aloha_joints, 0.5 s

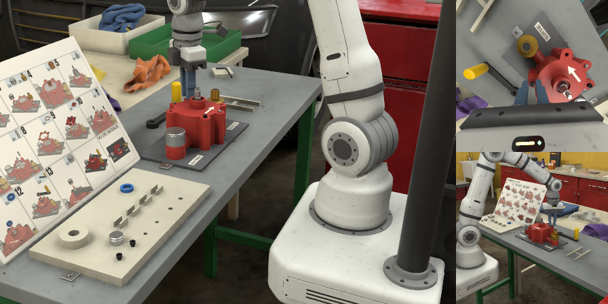R joints 20 16 109 0 55 109, 505 -158 84, 0 -1 -100, -79 62 -1, 16. Torso joints 441. Camera -94 989 558, 35 -83 -44, -92 -40 1
[0.340, 0.275, 1.902, -0.005, 0.958, 1.899, 0.14, 0.441]

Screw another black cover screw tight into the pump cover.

[0.344, 0.273, 1.904, 0.004, 0.957, 0.739, 0.14, 0.441]
